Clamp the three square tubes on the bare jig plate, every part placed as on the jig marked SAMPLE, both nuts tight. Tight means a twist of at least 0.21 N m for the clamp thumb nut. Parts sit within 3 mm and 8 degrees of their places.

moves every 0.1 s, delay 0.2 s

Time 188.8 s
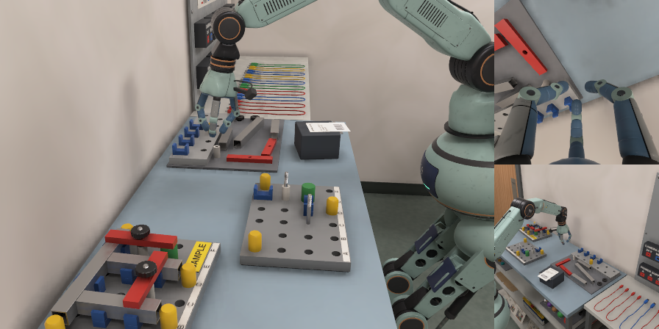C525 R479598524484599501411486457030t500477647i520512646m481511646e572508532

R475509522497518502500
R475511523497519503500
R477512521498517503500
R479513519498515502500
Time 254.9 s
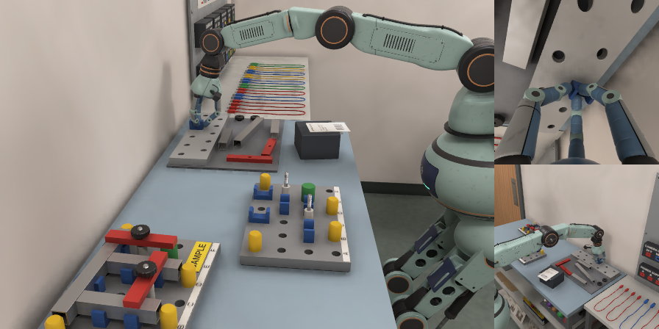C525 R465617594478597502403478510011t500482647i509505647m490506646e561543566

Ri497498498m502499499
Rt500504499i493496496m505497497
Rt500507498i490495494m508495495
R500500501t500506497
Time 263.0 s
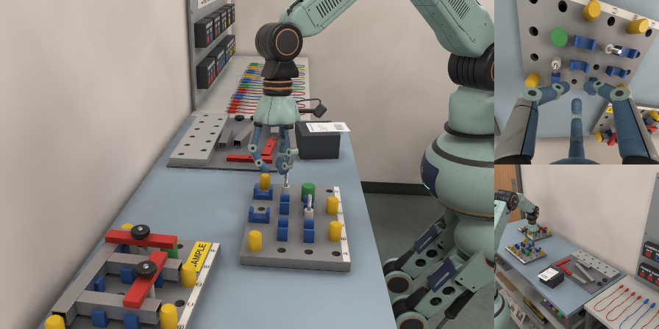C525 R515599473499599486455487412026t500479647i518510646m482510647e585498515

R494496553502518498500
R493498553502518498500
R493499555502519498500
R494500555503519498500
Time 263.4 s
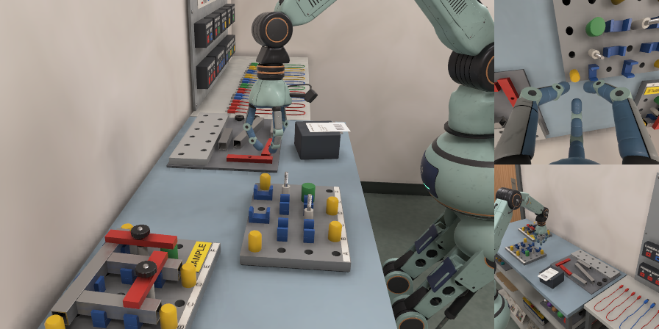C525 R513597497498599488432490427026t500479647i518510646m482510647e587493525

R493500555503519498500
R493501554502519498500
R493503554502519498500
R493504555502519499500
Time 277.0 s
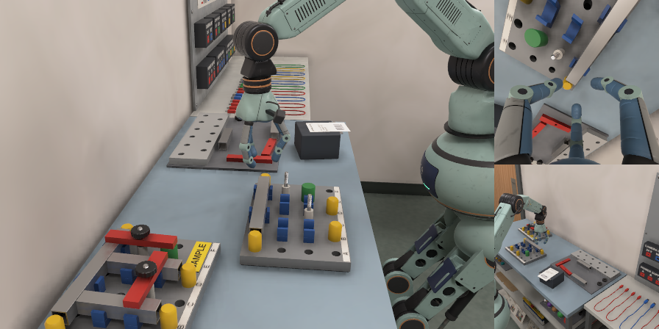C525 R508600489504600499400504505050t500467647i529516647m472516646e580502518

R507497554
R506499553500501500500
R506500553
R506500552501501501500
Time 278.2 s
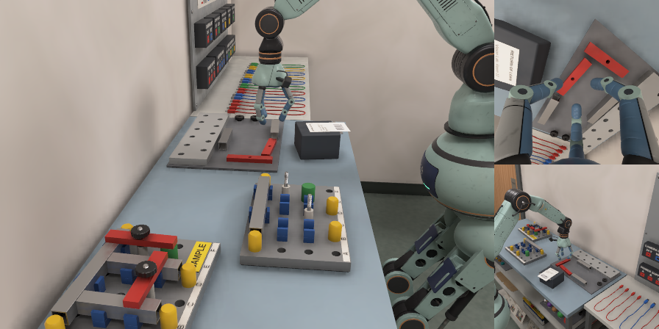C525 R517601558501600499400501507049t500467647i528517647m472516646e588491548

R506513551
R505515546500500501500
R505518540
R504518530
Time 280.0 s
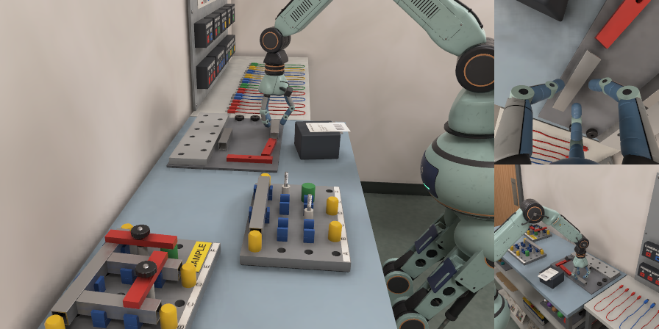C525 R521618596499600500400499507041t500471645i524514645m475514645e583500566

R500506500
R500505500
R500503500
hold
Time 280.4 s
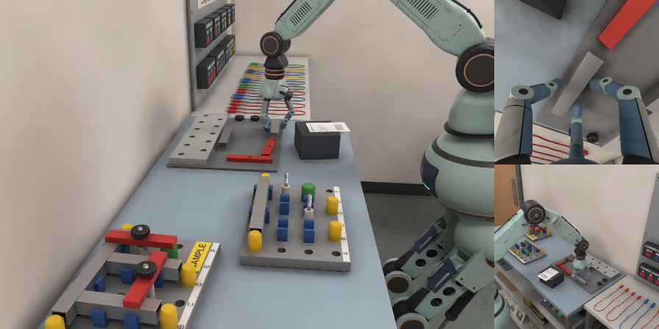C525 R521621596499600500400499507046t500469647i527516647m473515646e582502567

hold
Rt500505500i496497500m504498500
hold
Rt500505500i495497500
Rt500505500i495498500m504498500
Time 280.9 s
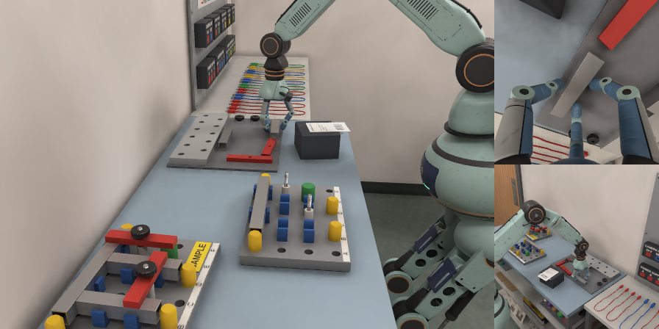C525 R521621596499600500400499507042t500471647i526515647m475515646e582502567

Rt500501500i495498500m503498500
Rt500499500i495497500m503498501
R500501500i495496499m499500500
Ri495496500m499500500
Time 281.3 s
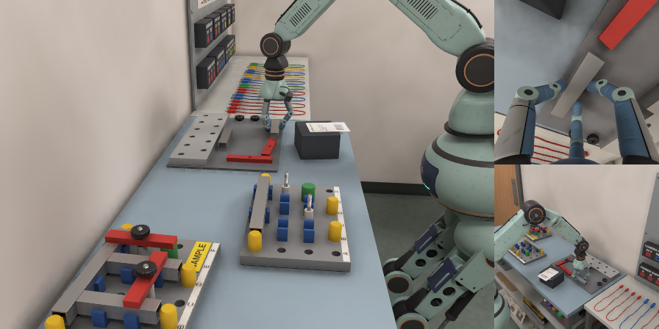C525 R522621596499600500400499507035t500474647i521513647m478513646e582502567

Ri495496500
Ri495496500
R500500500i494495499
Ri493495499
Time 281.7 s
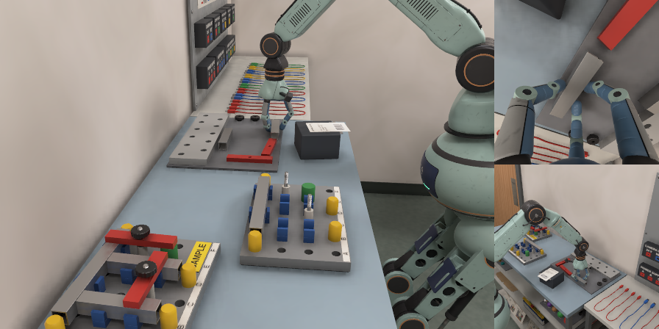C525 R521621596499600500400499508033t500472647i517511648m478513647e582502567

Rt500503499i496497498m502499499
Rt500507498i494495496m506496498
Rt500510497i491492494m510494496
Rt500511496i490491493m510494496
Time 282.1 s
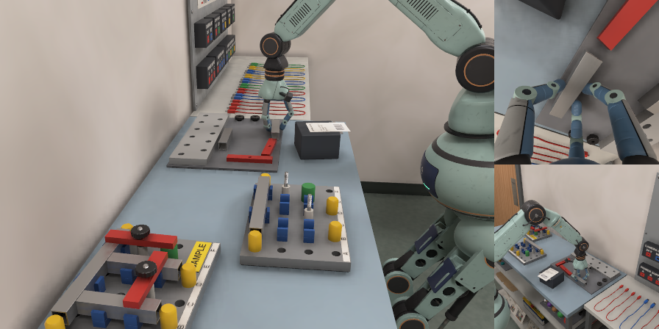C525 R521621596499600500400499507030t500472647i513510648m479512646e582502567

R500498500i492491494m506496497
R500496500i494491495m502496498
R500493500i495490496m500497499
R500489500
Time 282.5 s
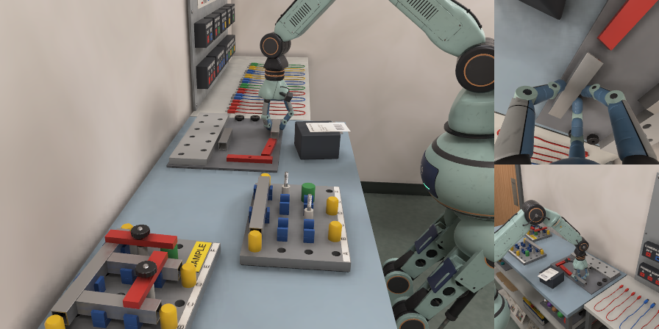C525 R521621596499600500400499507022t500473647i510509646m486510644e582502567

R500484498500501500500i496489496m500496499
R500480495500502500500
R500476489500503500500i497488496
R501472482500505500500
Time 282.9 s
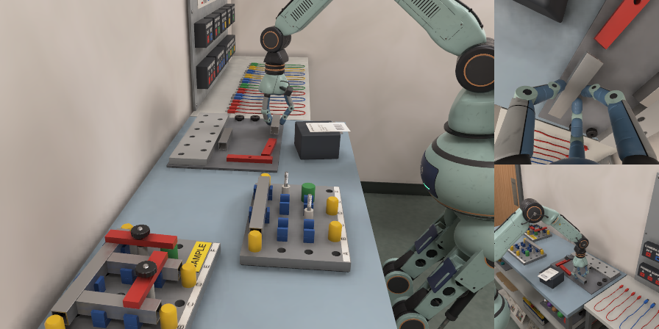C525 R521616596498600500400498509022t500473647i509509646m486509644e583500566

R501470472500509500500
R501472462499511499500
R501475455499513499500i498489497m499496500
R502479451499515500500
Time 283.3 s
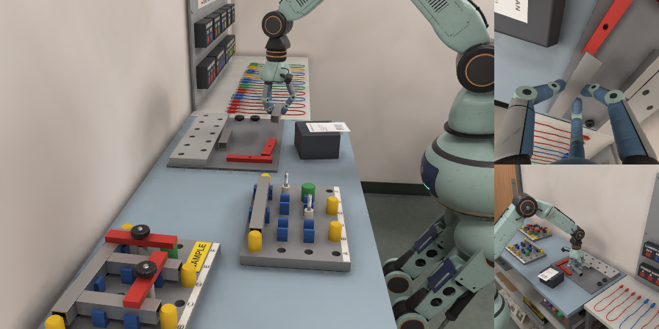C525 R522604586498600500402498519022t500472647i510508646m486509644e589493560

R501483451499515500500
R501485450499515499500
R501487448499515499500
R502491448499515500500
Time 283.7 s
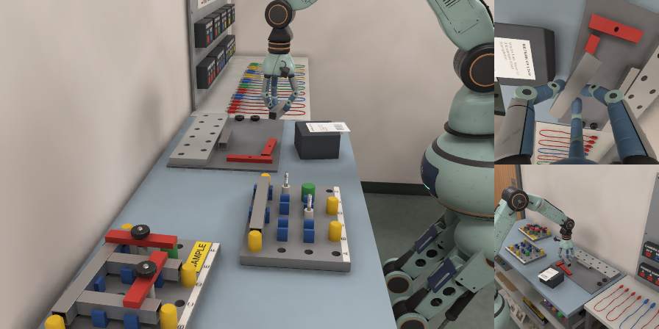C525 R522595565498600500408498540023t500472647i510508646m486509644e594486551

R502492448499516500500m498495500
R501493449499516500500
R501495448499516500500
R502496446499516500500
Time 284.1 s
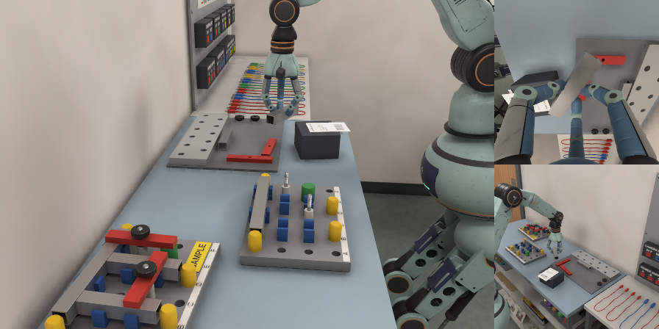C525 R523591542498600500420499560023t500472647i510508646m485508644e598483542

R502497447499516499500
R501498448498515499500
R501499448498515500500
R502500447499516500500
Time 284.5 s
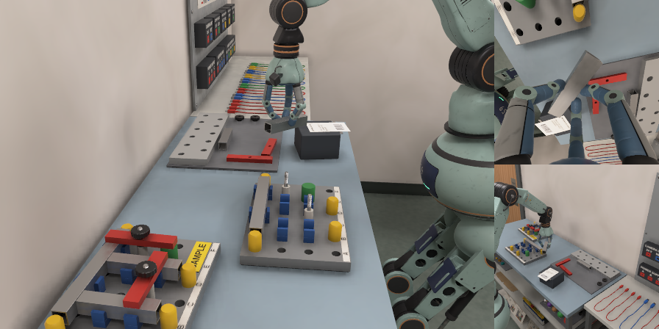C525 R523590519499600500437499577023t500472647i510508646m485508645e598483535

R501501448499516500500
R501503447499516500500
R502504447499516499500
R502504447499516500500
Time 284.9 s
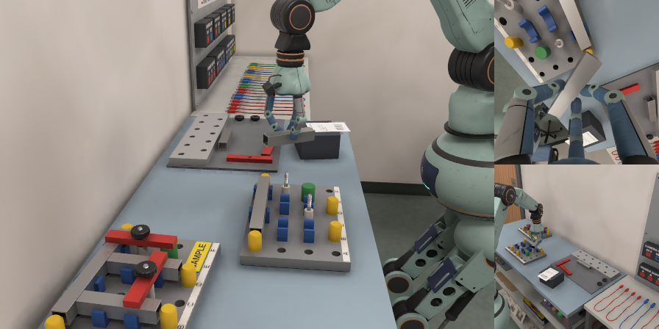C525 R523590496498600499457500590023t500472647i510508646m485508645e596486526

R501505447499516500500
R501507448498516500500
R501509449498515500500
R502511450499515500500
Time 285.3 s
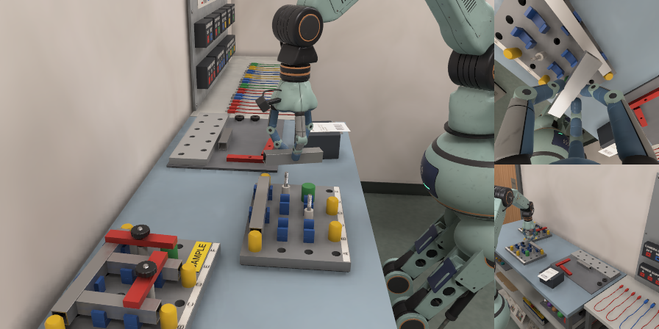C525 R524593473499600499480501598023t500472647i510508646m485508645e592491515

R502513453499514500500
R501515459499512500500
R501516469499510500500
R500515480499506500500
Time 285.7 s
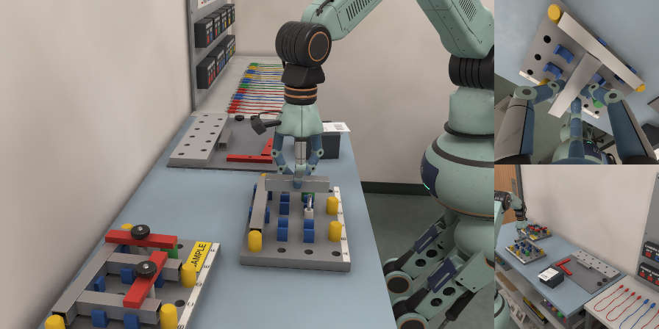C525 R525598451498600498502502600023t500472647i510508646m485508645e589500504

R500512489499503500500
R500509495499502500500
R500506499
hold
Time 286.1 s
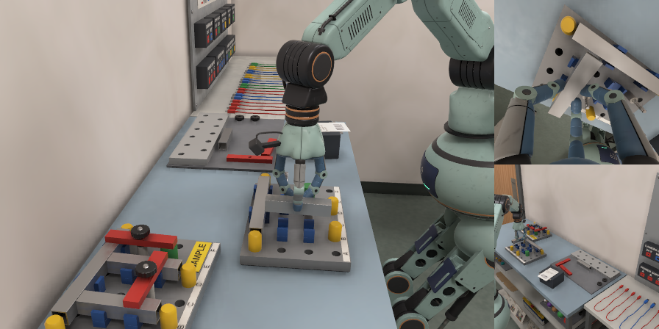C525 R525604443499600498510502599023t500472647i510508646m485508645e586507497

R500500501
hold
hold
hold
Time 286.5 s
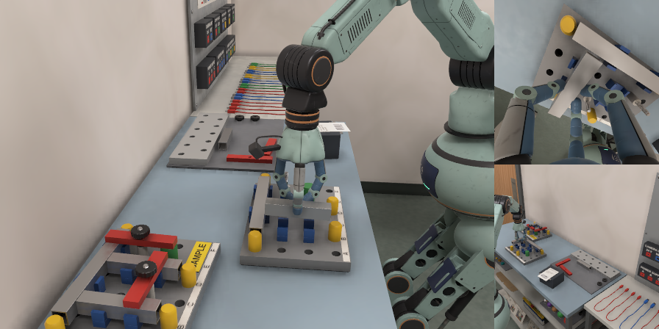C525 R525605443499600497511503599023t500472647i510508646m485508645e586507497

R499502500500498499500
R498505500499497498500
R498506500
R499505501
R500506500
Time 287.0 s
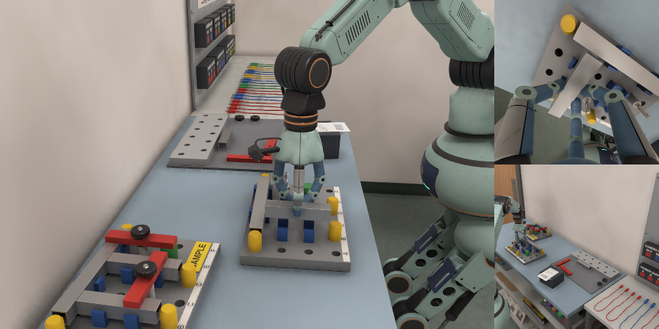C525 R524607443500600497508503600023t500472647i510508646m485508645e585508496

R500506500
R500507500
R500507500
R500508500
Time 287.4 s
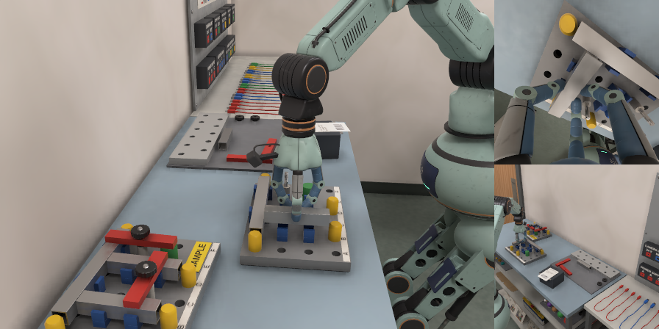C525 R524609443500600496508504600023t500472647i510508646m485508645e584510496

R500507500
R500506500
R500504500
hold
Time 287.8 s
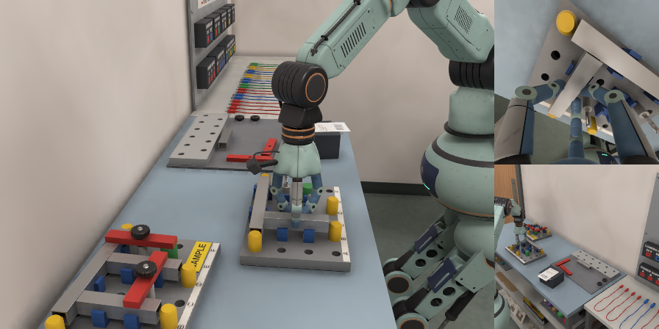C525 R524613443500600496508504600023t500472647i510508646m485508645e583511495

hold
R500501500t500509496i498495498m499497499
Rt500503499i500498500m500499500
Rt500499500i501501500m499501500
Rt500497500i504501500m497502500
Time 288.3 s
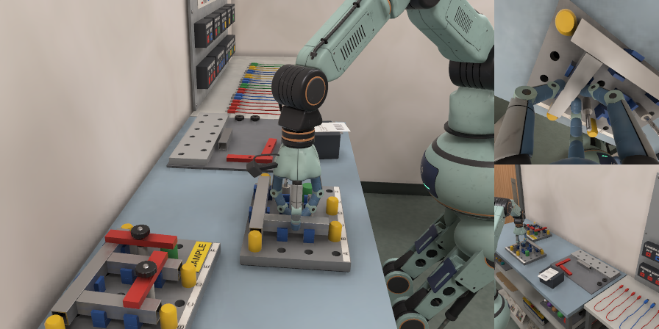C525 R524614443500600496508504600023t500472647i509508646m485508644e583512495

Rt500496499i506502500m495502500
Rt500492500i520509501m488507502
Rt500496500i523510501m486508502
Rt500502500i523510501m486509502
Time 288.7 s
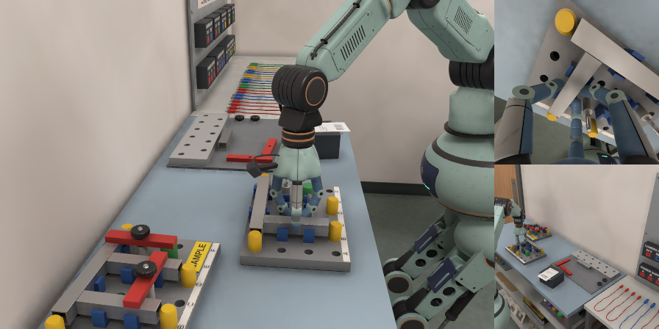C525 R524614443500600496508504600027t500468647i510509645m483509644e583512495

R500501500501500500500i517507501m490507502
R500499500i512505501m493505502
R500493500i500500502m501500501
R500485501i493497501m505497500
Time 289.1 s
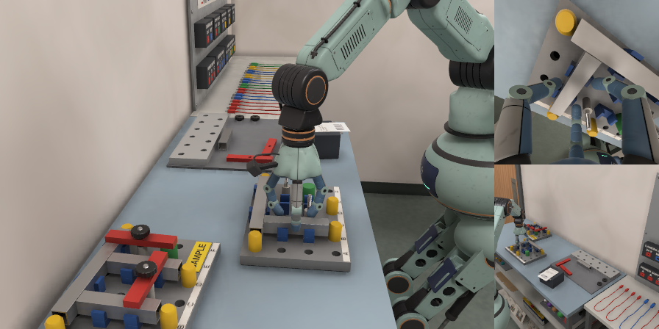C525 R524614443500600497508503600055t500467647i533518645m469518646e583512495

R500478502500499500500i491496501
R497473510500496500500
R493472520500493500500
R489474533500489500500
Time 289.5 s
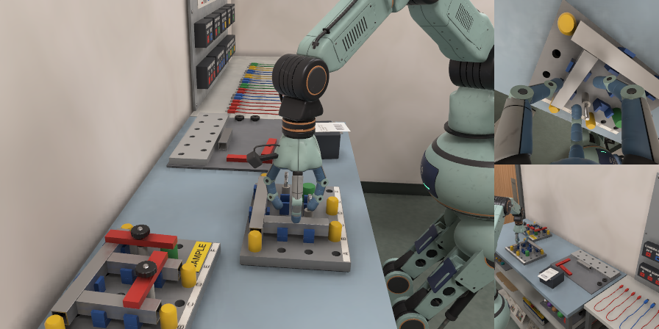C525 R524608444500600497507503600052t500468647i531518647m471517647e584509496

R487479542500486500500
R485484547500485501500
R485489549501484501500
R484492550501483500500
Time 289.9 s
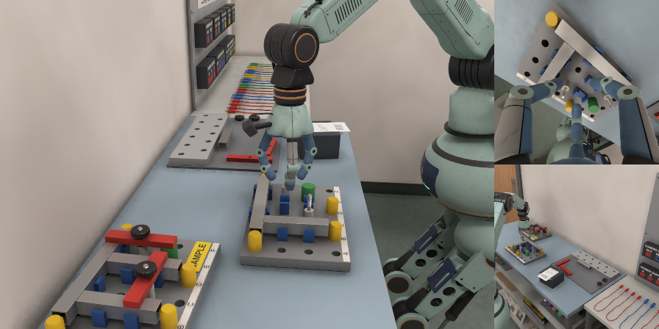C525 R520597457500600497492503600049t500468647i528516647m472516647e586502505

R484494549501483500500
R484496550501483501500
R484497550501483501500
R485500549501483500500
